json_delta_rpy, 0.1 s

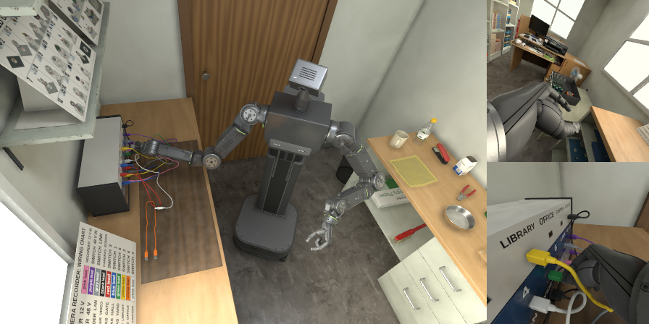R 239 -797 128, 32 -59 -75, -89 -46 -2, 0, tips 9 40 104, 14 46 106, 6 37 58, -8 33 52, -17 33 47. L 499 183 203, 56 -74 -37, -76 -64 11, 13, tips 13 -21 104, 13 -57 105, 5 -36 63, -8 -34 55, -18 -33 50. Base. Camera 1071 -36 1282, -64 -12 -76, -27 96 8

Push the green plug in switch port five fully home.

{"right": {"position": {"x": 0.3, "y": -0.4, "z": -0.4}, "middle": {"middle_x": 0.0, "middle_y": 0.1, "middle_z": -1.3}, "little": {"little_x": -0.5, "little_y": 0.2, "little_z": -1.2}}, "left": {"grip": 0.17}}
